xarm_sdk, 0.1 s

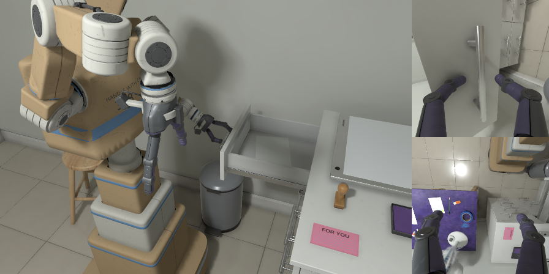R 406 -367 1246, 0 0 -100, 0 100 0, 126, tips 0 -74 146, 0 74 147. L 289 361 759, 87 0 -50, -50 0 -87, 50, tips 0 34 146, 0 -33 147. Camera 677 -818 1691, -31 74 -60, 93 36 -3
right.set_servo_cartesian([405.9, -367.4, 1246.2, -180.0, -0.1, 179.9])
right.set_gripper_position(850)
right.move_thumb(0.0, -74.4, 146.1)
right.move_index(0.0, 73.6, 146.7)
left.set_servo_cartesian([289.4, 361.4, 759.1, -119.7, 0.2, -90.1])
left.set_gripper_position(338)
left.move_thumb(0.0, 33.9, 146.3)
left.move_index(0.0, -32.9, 146.6)

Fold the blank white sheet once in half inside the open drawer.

right.set_servo_cartesian([405.8, -367.4, 1246.4, -180.0, -0.1, 179.9])
left.set_servo_cartesian([280.0, 361.3, 761.2, -119.7, 0.2, -90.1])
left.set_gripper_position(340)
left.move_thumb(0.0, 33.7, 146.3)
left.move_index(0.0, -33.6, 146.7)
